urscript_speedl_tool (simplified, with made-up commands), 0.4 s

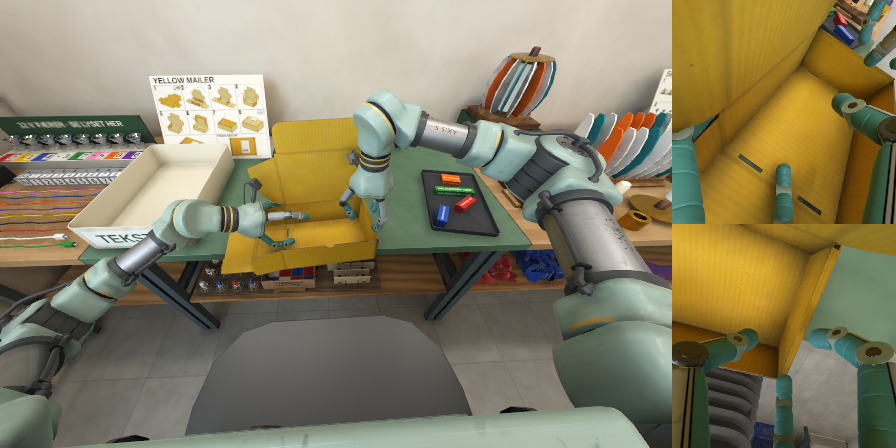R 78 402 393, 1 100 0, 100 -1 -8, 56, tips 0 -36 146, 31 18 146, -31 18 147. L -116 449 419, 79 46 40, 60 -70 -38, 99, tips 0 58 147, 50 -29 147, -49 -29 146. Base. Camera 1330, 0 74 67, 100 0 0

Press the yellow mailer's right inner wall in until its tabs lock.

right: speedl(in_tool([0.007, -0.002, 0.049, 0.01, 0.00, -0.16]), a=5)
right: rq_move(155)
right: set_thumb([0.000, 0.000, 0.000])
right: set_index([0.000, 0.000, 0.000])
right: set_middle([0.000, 0.000, 0.000])
left: speedl(in_tool([0.000, 0.000, 0.000, 0.00, 0.00, 0.00]), a=5)
left: rq_move(38)
left: set_thumb([0.000, 0.000, 0.000])
left: set_index([-0.001, -0.003, -0.001])
left: set_middle([0.000, 0.003, 0.000])
set_base([0.000, 0.000, 0.000])
